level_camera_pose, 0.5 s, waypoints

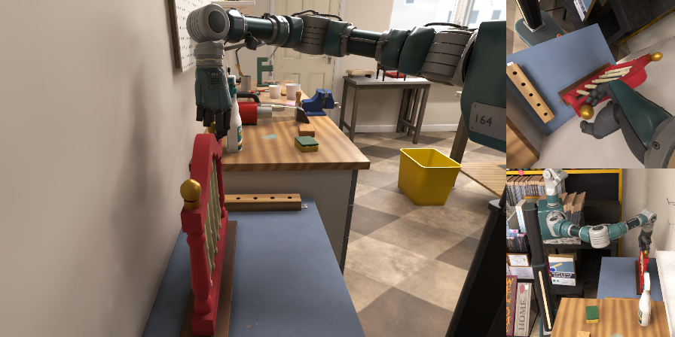R -96 201 705, -24 88 42, 33 48 -81, 39, tips 15 20 124, 23 74 126, 6 74 125, -10 40 66, -22 39 60. Base. Camera 1295, -1 41 91, 100 1 0
R476550426476588542533548419039t500500500i500500500m500500500r500500500l500500500 B500500500

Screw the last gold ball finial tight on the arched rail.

R476550427453588494588547500039l501500500
